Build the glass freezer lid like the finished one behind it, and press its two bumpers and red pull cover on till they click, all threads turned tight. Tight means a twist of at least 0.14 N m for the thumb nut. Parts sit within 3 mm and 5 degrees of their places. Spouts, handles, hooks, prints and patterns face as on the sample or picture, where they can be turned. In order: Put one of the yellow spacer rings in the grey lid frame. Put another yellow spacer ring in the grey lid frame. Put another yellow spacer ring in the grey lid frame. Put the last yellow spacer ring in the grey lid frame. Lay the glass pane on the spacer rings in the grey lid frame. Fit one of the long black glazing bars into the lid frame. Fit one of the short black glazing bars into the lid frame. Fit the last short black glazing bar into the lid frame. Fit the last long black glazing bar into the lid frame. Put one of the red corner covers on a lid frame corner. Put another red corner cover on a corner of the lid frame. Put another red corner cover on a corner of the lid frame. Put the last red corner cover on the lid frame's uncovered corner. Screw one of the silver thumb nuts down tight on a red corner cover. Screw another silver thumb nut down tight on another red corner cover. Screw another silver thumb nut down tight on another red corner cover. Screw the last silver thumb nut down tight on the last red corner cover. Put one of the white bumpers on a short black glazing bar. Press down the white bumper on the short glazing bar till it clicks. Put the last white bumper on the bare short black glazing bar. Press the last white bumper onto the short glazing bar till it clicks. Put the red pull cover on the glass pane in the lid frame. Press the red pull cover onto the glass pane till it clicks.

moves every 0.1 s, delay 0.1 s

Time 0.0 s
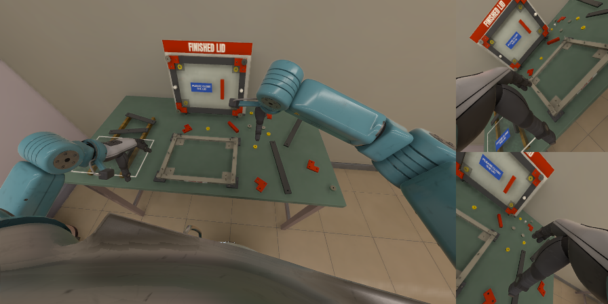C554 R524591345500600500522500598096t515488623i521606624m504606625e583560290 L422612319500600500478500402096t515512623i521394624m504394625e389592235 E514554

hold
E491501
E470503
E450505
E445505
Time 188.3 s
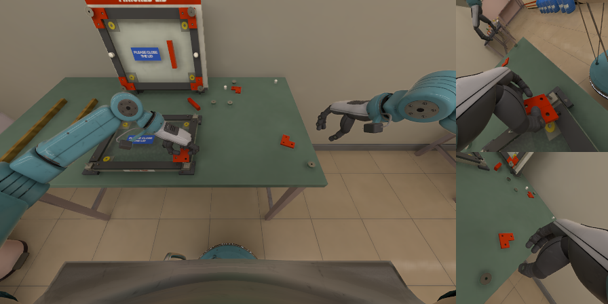C555 R577593337500600501467499594034t515522625i524571625m506571625e632544257 L460613325499600500400499497014t517474606i518434608m506456564e390574275 E500555

L500491485
L500495485
L501499487499501499500
L500502490
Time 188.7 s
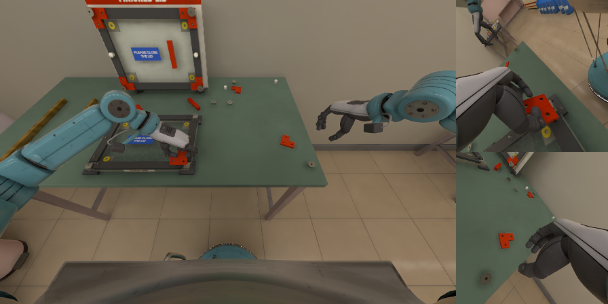C555 R577593337500600501467499594034t515522625i524571625m506571625e632544257 L460609319499600500400499497014t517474606i518434608m506456564e386573272 E500555

L500502494
L500501497
hold
hold
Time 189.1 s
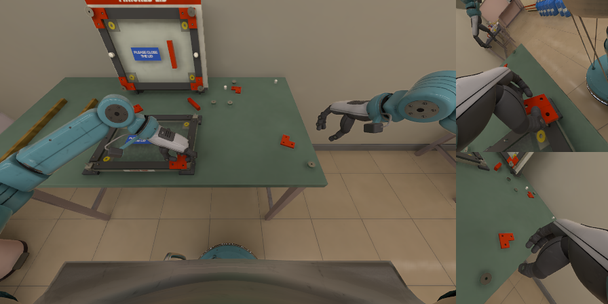C555 R577593337500600501467499594034t515522625i524571625m506571625e632544257 L460610317500600500400500498014t517474606i518434608m506456564e386573271 E500555

hold
L500502503493500500500
L500504507486500500500
L500505509482500500500
L500505509482500499500
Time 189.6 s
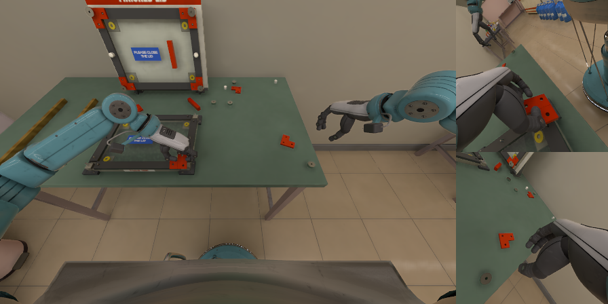C555 R577593337500600501467499594034t515522625i524571625m506571625e632544257 L460611318501599487400500498014t517474606i518434608m506456564e390574276 E500555

L500505508483500499500
L500506508483500500500
L501506508483500500500
L501506508483500499500
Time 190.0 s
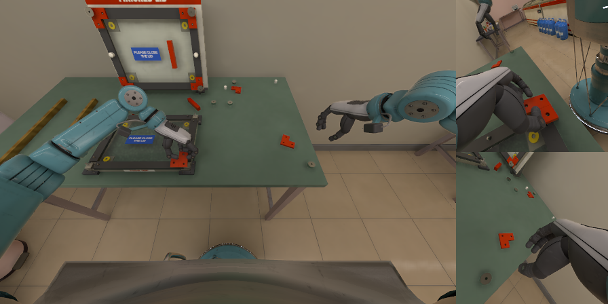C555 R577593337500600501467499594034t515522625i524571625m506571625e632544257 L460613321502592462400501498014t517474606i518434608m506456564e399575283 E500555

L500506508483500499500
L500505507484501500500
L500503504490500500500
L500501501496500500500
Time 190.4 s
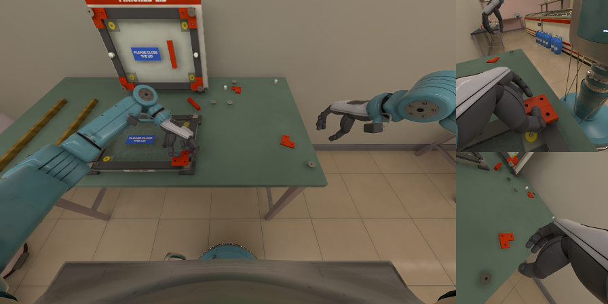C555 R577593337500600501467499594034t515522625i524571625m506571625e632544257 L461614323503581441400503498014t517474606i518434608m506456564e408575289 E500555

hold
hold
hold
L500501501
L500503501
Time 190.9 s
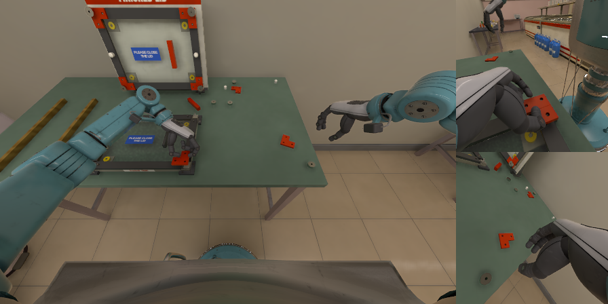C555 R577593337500600501467499594034t515522625i524571625m506571625e632544257 L461615323503580440400503498014t517474606i518434608m506456564e408575289 E500555

L500504501
L500505501
L500506500500500499500
L500506500
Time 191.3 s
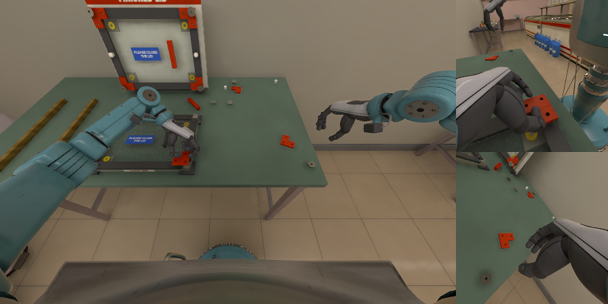C555 R577593337500600501467499594034t515522625i524571625m506571625e632544257 L460616323503580440400503498014t517474606i518434608m506456564e409576289 E500555

L500506500
L500506500
L500506500
L500505500
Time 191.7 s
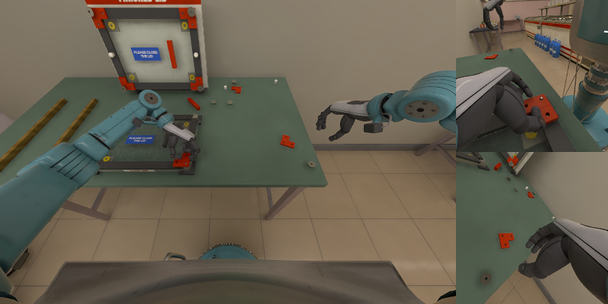C555 R577593337500600501467499594034t515522625i524571625m506571625e632544257 L460619323504580440400504498014t517474606i518434608m506456564e410576289 E500555

L500506500
L500506500
hold
L500499500
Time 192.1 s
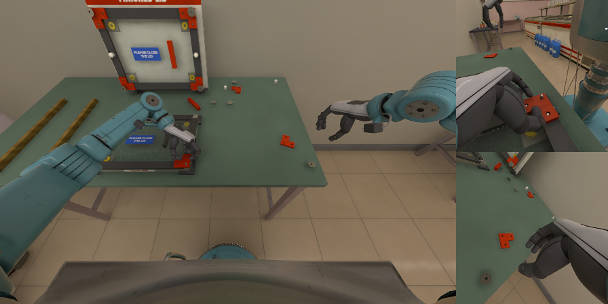C555 R577593337500600501467499594034t515522625i524571625m506571625e632544257 L461621324504580440400504498014t519474606i518434608m506456564e411577289 E500555

hold
hold
hold
hold
hold
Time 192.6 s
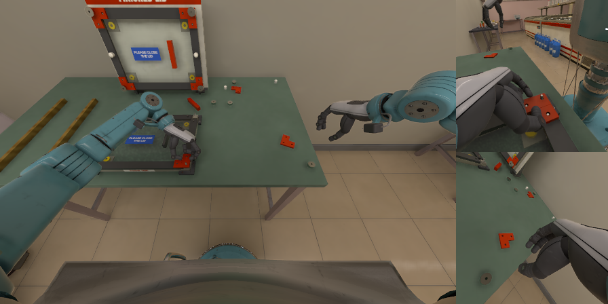C555 R577593337500600501467499594034t515522625i524571625m506571625e632544257 L461620323504580440400504498014t518474606i518434608m506456564e410577289 E500555

Rt500499500i499502500
Rt500492501i498510502m500491494
Rt500480501i496522501m499478478
Rt500471499i495528499m500474460
Rt500474497i494523496m500484461
Ri495512497
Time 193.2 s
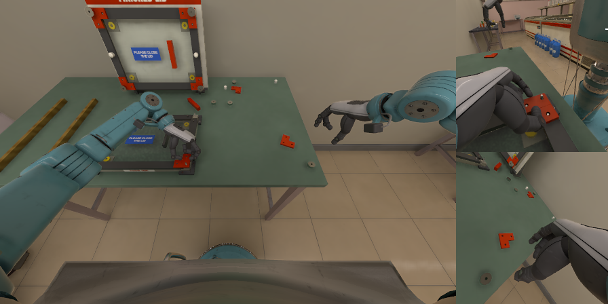C555 R577593337500600501467499594058t515498625i519598626m505545593e632544257 L461620323504580440400504498014t518474606i518434608m506456564e410577289 E500555

Rm501498491
Ri499503499m501500495
hold
hold
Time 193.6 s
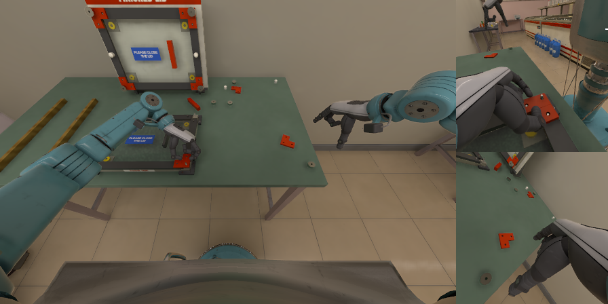C555 R577593337500600501467499594071t515488623i515605624m506543576e632544257 L461620323504580440400504498014t518474606i518434608m506456564e410577289 E500555

hold
Lt499499500i500503499
Lt500501500i500501500
Li500499500
L500501499t500502500i500498500
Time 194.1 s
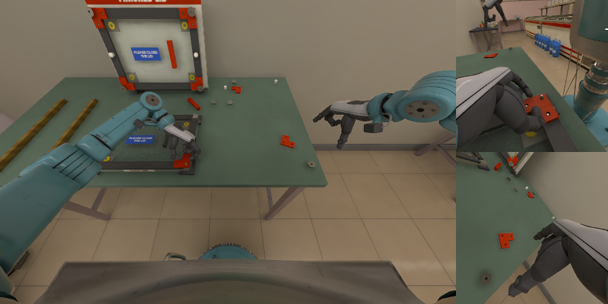C555 R577593337500600501467499594072t515488623i515606624m507543575e632544257 L460620323504580440400504498015t518474607i517434609m506456564e410577289 E500555

Lt500503500i500495500m500500501
Lt499506501i499494499m500501505
Lt498506501m500500506
Lt498505500m500500506
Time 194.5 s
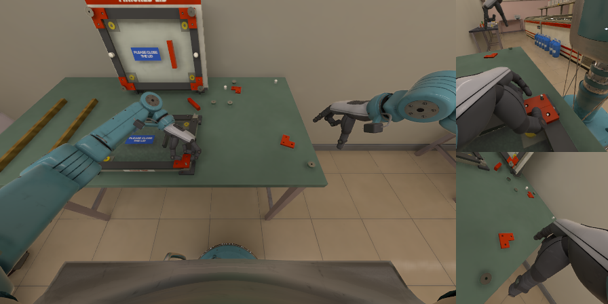C555 R577593337500600501467499594072t515488623i515606624m507543575e632544257 L461620323504580440400504498019t518477606i517429608m506456566e410577289 E500555

R496502504500498500500t501511502i500495502 L499495500501498500500m500500505
R490506510500495500500t501516501i500489501 L499485500502496500500
R486509516500491500500t500515498i499489501 L498478500504492500500t500499500m500500502
R484511518500486500500t500511493i500489497 L496477500507487501500t501497500
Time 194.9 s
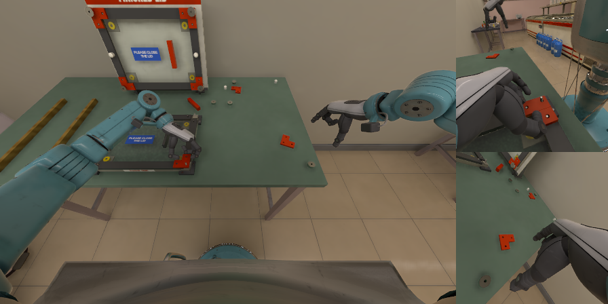C555 R575595339500600501462499593054t516500624i515596626m507543575e630546262 L460616323506581442400503494025t516482606i517427608m506457573e406576287 E500555

R483511519500483500500t500511486i500488489 L492478500508484501500
R483511519500483500500t501510485i501487483 L488480501508483501500
R483512519500483500500t501510489i501489486 L485483502508483502500t500499500
R484513518500483500500t500505495i500497493 L483485503508483503500
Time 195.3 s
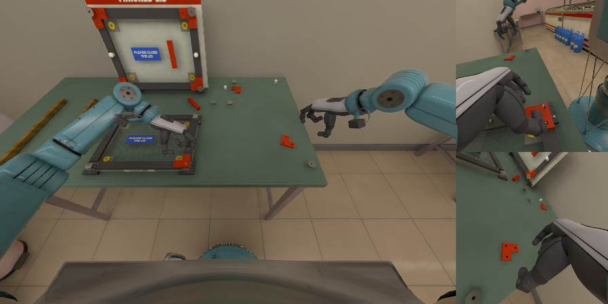C555 R568600347499600500441500581031t516515610i516579611m507543575e625549272 L457608324516587454404503472022t517479606i517427608m506456574e392574278 E500555

R485514517501482500500i500497498 L482487503508483503500
R486516516501482500500t500503499i500499499m500500499 L480489504507484503500
R487520513500482500500t500505499i500497499m500500498 L480492504507484504500
R490523511500483499500t500500499i500499500m499500500 L479493504507483505500
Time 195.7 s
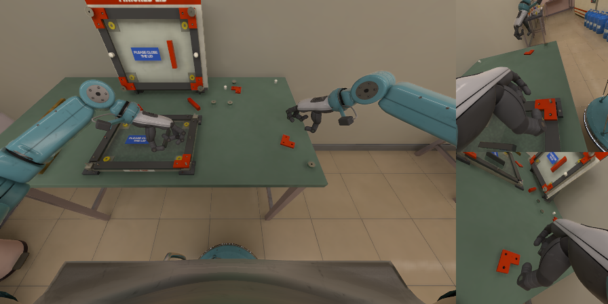C555 R561606354499600500423499563024t516520606i516576607m507543574e617554281 L449603326521593469414502450022t517478606i517427608m506456574e382570268 E500555

R494524508501483499500t500501500i500497500m500500499 L479493503507483505500
R496526505500482500500t500498500i500499500m500500501 L479493504506484505500e482483481
R498525502500486500500t500502500i500497499m500500499 L480494504506484506500
R499522501500493500500t500498500i500501500m500500501 L480494504506484506500
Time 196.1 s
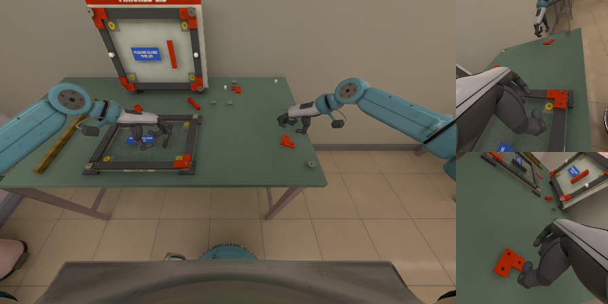C555 R558617357499600499409500542022t516521606i517573607m506543574e610560286 L440600328519597482428501430022t517478606i517427608m506456574e374563260 E500555

R500515500 L480493503505483506500
L480493504505483507500
L481493505505484508500
L481494504504484508500
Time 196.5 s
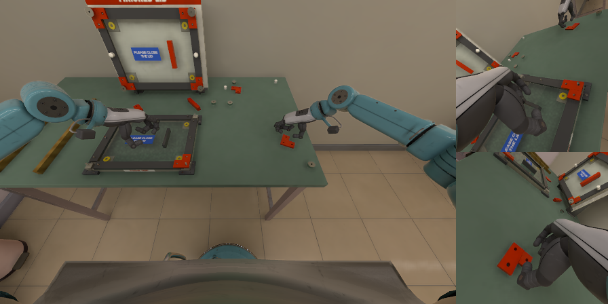C555 R558622357500600500408500539024t516519606i517574607m506543574e609562286 L431597330512599494447501415022t517478606i517427608m506456574e371558254 E500555

L480494505503483507500
L480493505503484507500
L480493505502488506500
L481494505501494503500
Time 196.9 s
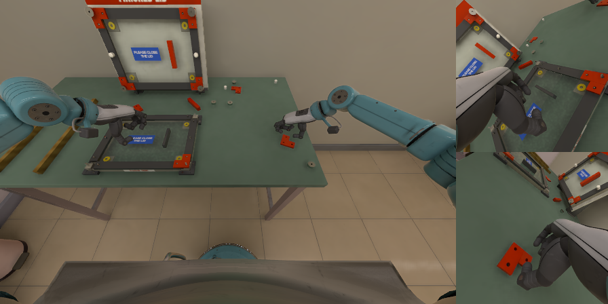C555 R558622357500600500408500539024t516519606i517574607m506543574e609562286 L423595332502600500468501405022t517478606i517427608m506456574e369555252 E500555

L485496504
hold
hold
hold
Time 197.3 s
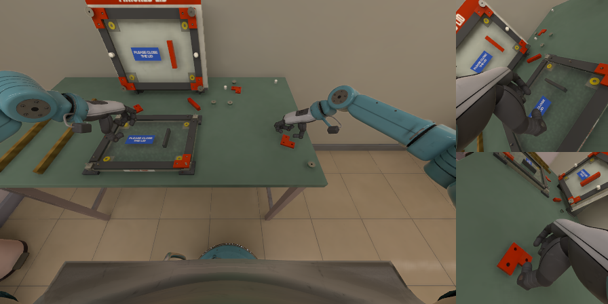C555 R558622357500600500408500539024t516519606i517574607m506543574e609562286 L418593333500600500471501404022t517478606i517427608m506456574e369554251 E500555

R501505501500499500500e499498501
R501510501
R501513501
R500514500
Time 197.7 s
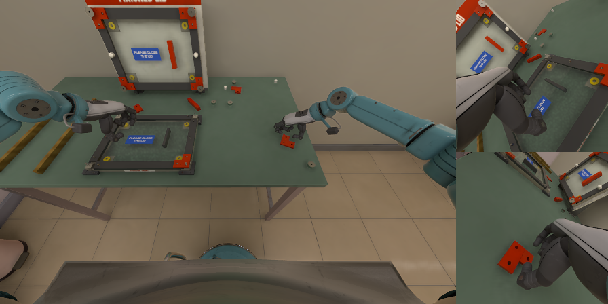C555 R559625357500600500407500538024t516519606i517574607m506543574e608562287 L418593333500600500471500404022t517478606i517427608m506456574e369554251 E500555

R500511501
R500508500
R500504500
hold
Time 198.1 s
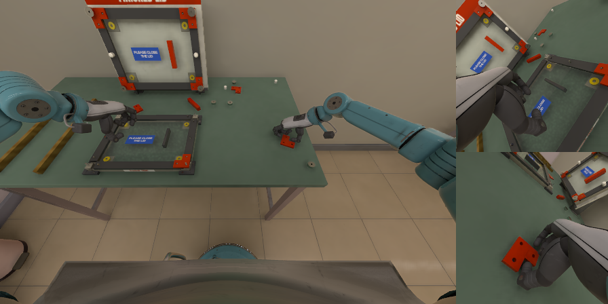C555 R559629357500600500408500538024t516519606i517574607m506543574e607564287 L418593333500600500471500404022t517478606i517427608m506456574e369554251 E500555

hold
Rt500502500i500498500
Rt500504500i500496500
R500501500i500496500
Ri501496500
Ri501496500
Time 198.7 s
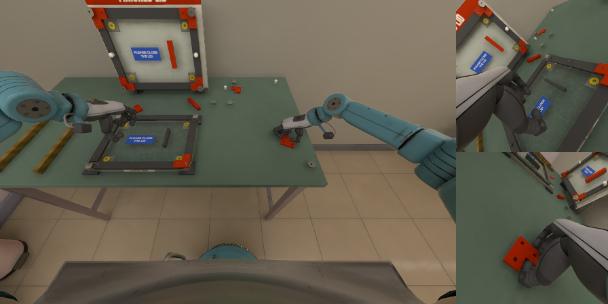C555 R559629357500600500408500538019t516523606i517570607m506543574e607564287 L418593333500600500471500404022t517478606i517427608m506456574e369554251 E500555

Rt501503501i501496501
Ri500496501
Rt501504500i500498501
Rt500502499i500498499m500500499
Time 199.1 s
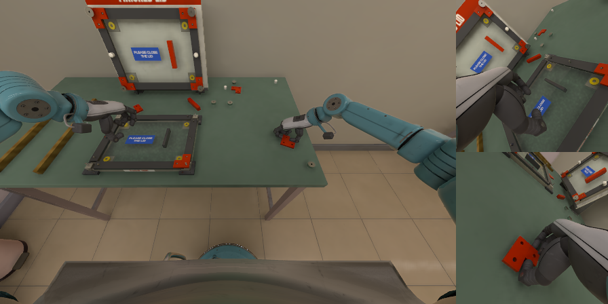C555 R559629358500600500408500538015t517524607i518566608m506543574e607564287 L418593333500600500471500404022t517478606i517427608m506456574e369554251 E500555

Rt500504497i501495497m500500497
Rt500507497i501492496
Rm500500497
Rt500508498i501491497m500500497
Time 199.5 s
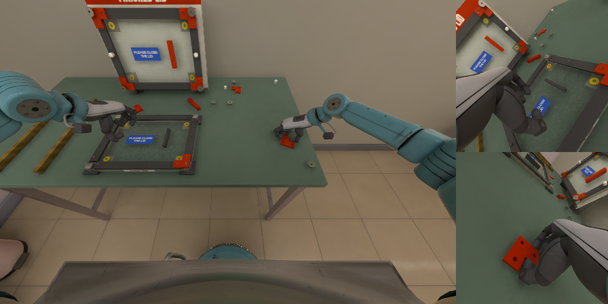C555 R559629357500600500408500538014t517526606i517566607m506543572e607564287 L418593333500600500471500404022t517478606i517427608m506456574e369554251 E500555

Rm500500497
Rm500500497
hold
Rt501508497m500500497
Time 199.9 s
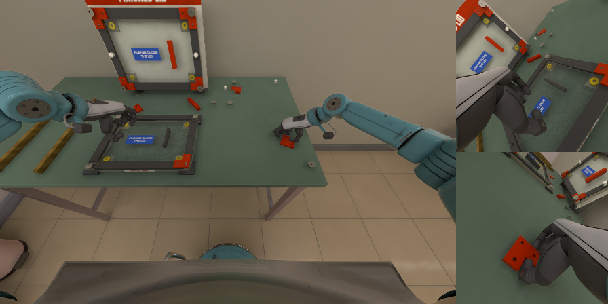C555 R559629357500600500408500538014t517526607i517566608m506543567e607564287 L418593333500600500471500404022t517478606i517427608m506456574e369554251 E500555

hold
R500499500m500500497
R500495500
R500490500
R500485500m500501499
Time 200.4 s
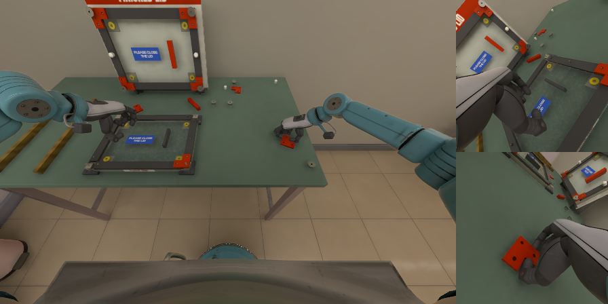C555 R559628357500600500407500538014t517526607i517566608m506543564e608563287 L418593333500600500471500404022t517478606i517427608m506456574e369554251 E500555

R500479500
R500470501
R500465500
R500466500
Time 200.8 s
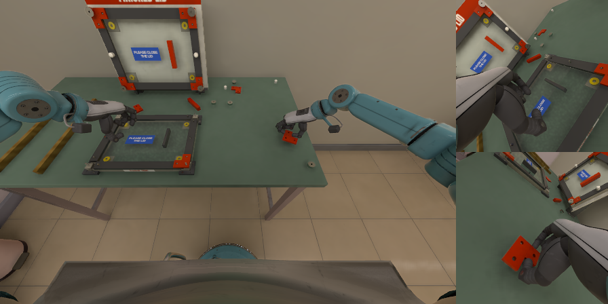C555 R559617358500600500408500538014t517526607i517566608m506544563e610559286 L418593333500600500471500404022t517478606i517427608m506456574e369554251 E500555

R500472500
R500479500500500500500e503488501
R500486500
hold
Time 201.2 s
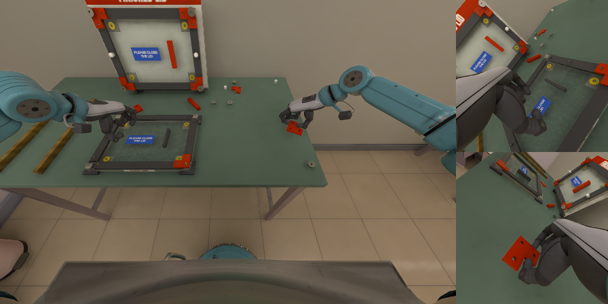C555 R559607357500600500408500538014t517526607i517566608m506544563e612554287 L418593333500600500471500404022t517478606i517427608m506456574e369554251 E500555

R500499500
Rt499508496i502490496m500501499
hold
hold
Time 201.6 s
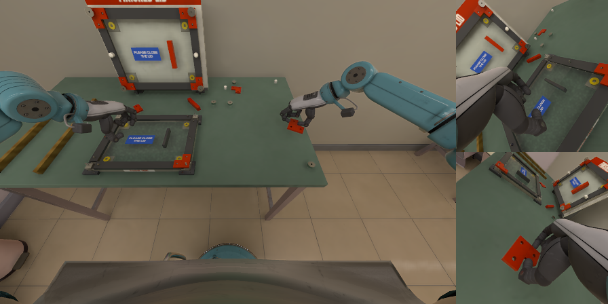C555 R559606357500600500408500538015t517526607i518566608m506545563e612554287 L418593333500600500471500404022t517478606i517427608m506456574e369554251 E500555

B500504506
B501510516
B502518527
B503525538
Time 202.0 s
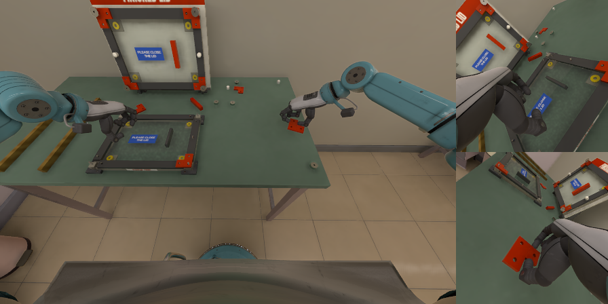C555 R558606358499600500408500538015t516526607i518566608m506545562e611554287 L418593333500600500471500404022t517478606i517427608m506456574e368554251 E500555

B503531548
B503536556
B503541563
B503545569
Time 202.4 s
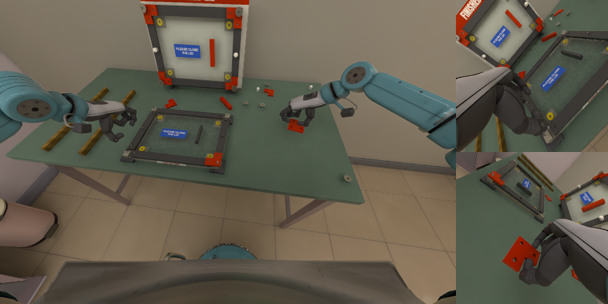C555 R559606357500600500408500538015t516526607i518566608m506545562e607554290 L418593333500600500471500404022t517478606i517427608m506456574e365554247 E500555

B503547573
B503549576
B502550577
B502549577
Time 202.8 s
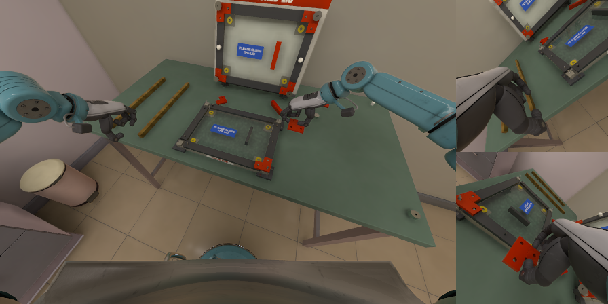C555 R559606357500600500408500538015t516526607i518566608m506545562e606554290 L418593333500600500471500404022t517478606i517427608m506456574e364554247 E500555

B503548574
B503545570
B503542565
B503537558
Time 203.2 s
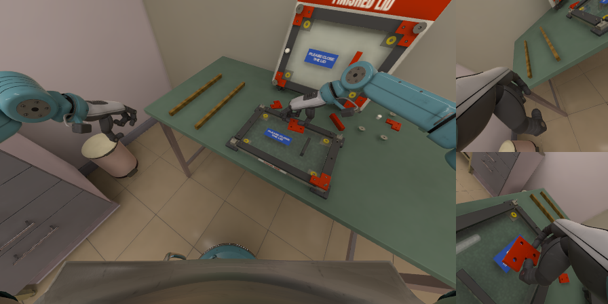C555 R559606357500600500408500538015t516526607i518566608m506545562e608554289 L418594333501600500471500404022t517478606i517427608m506456574e366554247 E500555

B503532549
L501500500500500501500 B502525540
B502519530
B501512519
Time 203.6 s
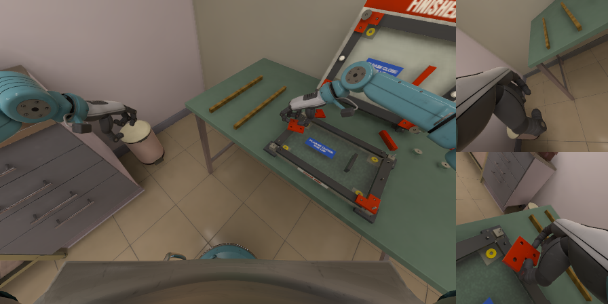C555 R559606357500600500408500538015t516526607i518566608m506545562e610554288 L418594333500600500471500404022t517478606i517427608m506456574e368554250 E500555

B500505508
hold
hold
hold
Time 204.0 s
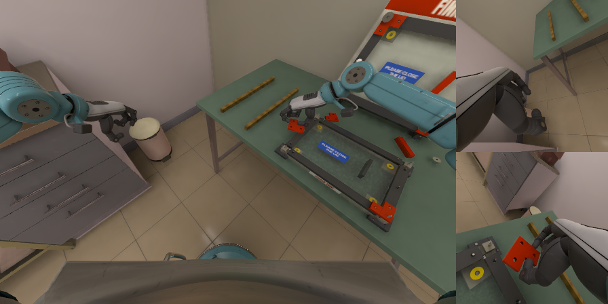C555 R559606358500600500408500538015t516526607i518566608m506545562e611554287 L418593333500600500471500404022t517478606i517427608m506456574e368554251 E500555

hold
hold
hold
R500503492500506500500
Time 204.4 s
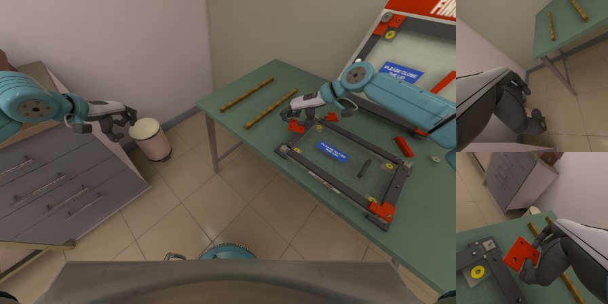C555 R559606357500600500408500538015t516526607i518566608m506545562e612554287 L418593333500600500471500404022t517478606i517427608m506456574e369554251 E500555

R500507484500511500500
R500509479500514500500
R500509478500515500500
R500511480500515500500
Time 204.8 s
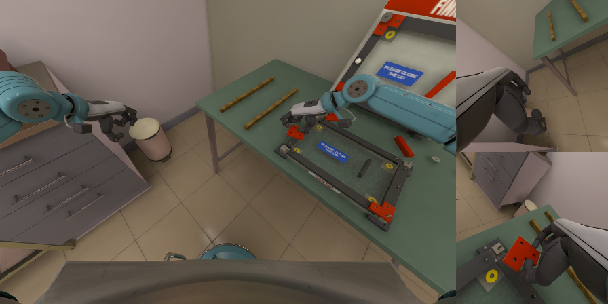C555 R559609350500600500416500555015t516526607i518566608m506545562e619554279 L418594333500600500471500404022t517478606i517427608m506456574e369554251 E500555

R500514483499514501500
R500515489499513501500
R500514495500510500500
R499509499500505500500
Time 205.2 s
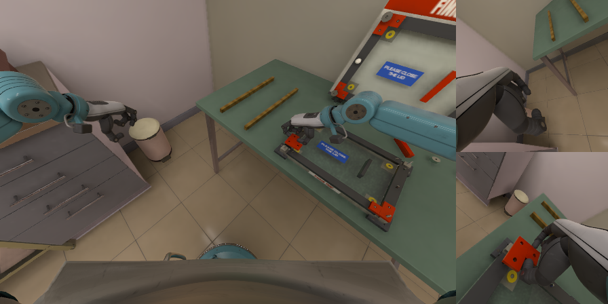C555 R559614345499600499427500568015t516526607i518566608m506545562e622554275 L418594333500600500471500404022t517478606i517427608m506456574e369554251 E500555

hold
hold
hold
R500501500500501500500
R500502500500501501500
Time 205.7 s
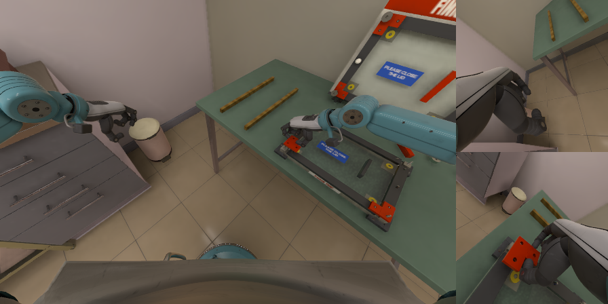C555 R559616345499600500429500570015t516526607i518566608m506545562e622555274 L418594333500600500471500404022t517478606i517427608m506456574e369554251 E500555

R499504501500501501500
R499504501500501501500
R498504501500501501500
R499505500
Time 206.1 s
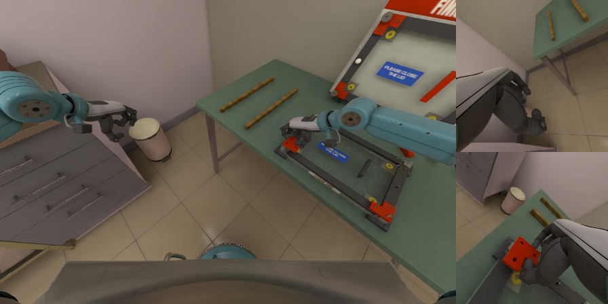C555 R558618345498600500430499571015t516526607i518566608m506545562e621556274 L418594333500600500471500404022t517478606i517427608m506456574e369554251 E500555

R500506500
R501506500
R500506500
R500506500
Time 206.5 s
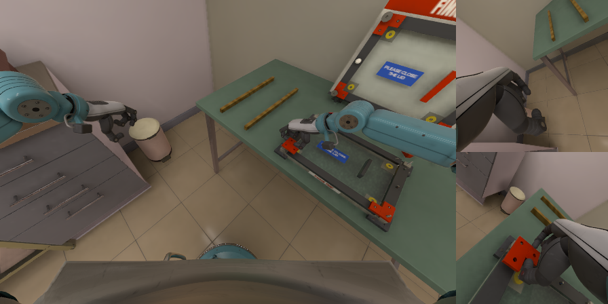C555 R558620345498600500430499572015t516526607i518566608m506545562e621557274 L418594333500600500471500404022t517478606i517427608m506456574e369554251 E500555

R500506500
R500506500
R500506500
R500506500
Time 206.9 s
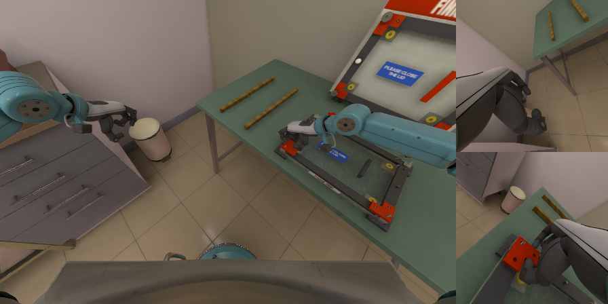C555 R558623345498600500430499572015t516526607i518566608m506545562e621558274 L418594333500600500471500404022t517478606i517427608m506456574e369554251 E500555

R500500500
hold
Rt500507497
hold
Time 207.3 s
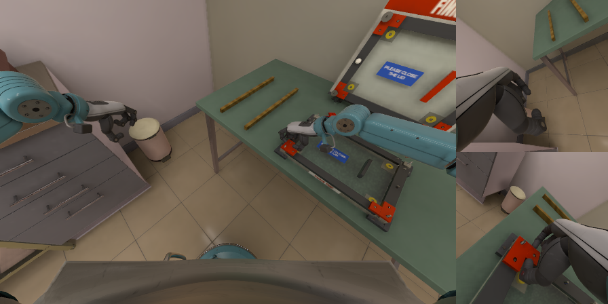C555 R558623345498600500430499572015t516526607i518566608m506545562e621558274 L418594333500600500471500404022t517478606i517427608m506456574e369554251 E500555

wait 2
Ri501491496
Rt500503499i500495498
Rt500499500i501500500
Ri500501500
Rt500498500i500502500
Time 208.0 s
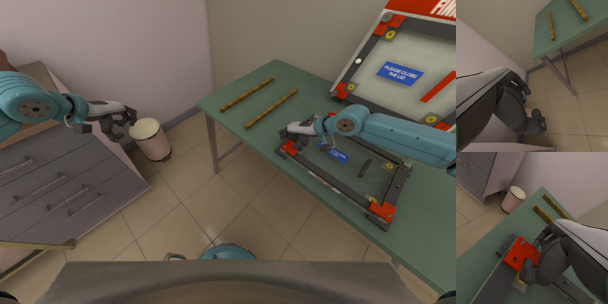C555 R558622345498600500430499572016t516525607i518567608m506545562e621558274 L418594333500600500471500404022t517478606i517427608m506456574e369554251 E500555

Rt500497500i500502500
Rt500497500i500503500
Rm500500501
Ri499502500m500499505
